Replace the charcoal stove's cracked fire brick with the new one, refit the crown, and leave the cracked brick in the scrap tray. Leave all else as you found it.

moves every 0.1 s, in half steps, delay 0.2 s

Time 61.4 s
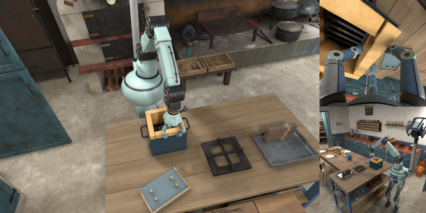C544 R492707416490599493520495402048t500468646i527516646m473516646e482601493

R540452505494484496500t500497501i504502502m496502502
R580476510488468493500
R601492512484460490500
R604500513483460488500
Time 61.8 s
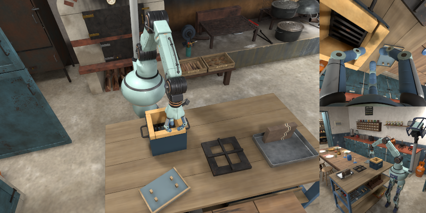C544 R501698417494599487531490405044t500469646i526515646m474515646e484597499

R602506509484462485500
R599512504488462484500
R598524497490464485500
R596536492490466485500
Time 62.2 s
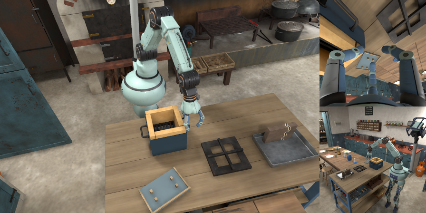C544 R523699419509597477555476420049t500467646i528516647m472516647e489596503

R589550482491470486500
R582560477492474488500
R575568471495478489500
R566572466495482489500
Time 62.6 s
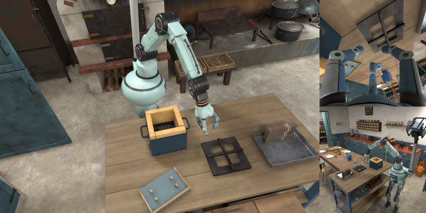C544 R543709416523594474569466436049t500467646i528516647m472516647e497604498

R558568468498486490500
R549560472498488492500
R535546481497490495500
R524532486497494495500
